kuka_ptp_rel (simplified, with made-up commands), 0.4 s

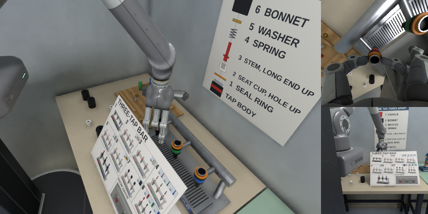R joints 0 43 -8 98 -5 45 92, 628 -63 168, 0 -2 -100, -42 -91 1, 33, tips 0 -29 158, 30 100 174, 0 27 160, -30 99 174. Torso joints 886. Camera 473 -584 703, 22 73 -65, 97 -24 6

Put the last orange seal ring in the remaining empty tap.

PTP_REL {A1 -0.01, A2 0.03, A3 0.00, A4 -0.05, A5 -0.01, A6 0.03, A7 0.01}
GRIP(29.5)
SET_thumb({thumb_x 0.0, thumb_y -2.0, thumb_z 1.1})
SET_middle({middle_x 0.0, middle_y 2.4, middle_z 1.1})
